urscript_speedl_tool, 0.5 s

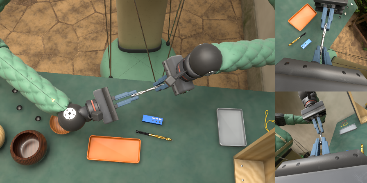R 8 861 393, 93 -2 37, 34 41 -85, 8. L 88 850 422, -54 84 2, -36 -26 90, 8. Camera 1840, 2 90 43, 100 -2 0

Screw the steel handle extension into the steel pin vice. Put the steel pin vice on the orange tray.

speedl(in_tool([0.002, 0.000, -0.001, 0.00, 0.01, 2.09]), a=5) # right
rq_move(239) # right
speedl(in_tool([0.000, 0.000, 0.000, 0.00, 0.00, 0.00]), a=5) # left
rq_move(255) # left
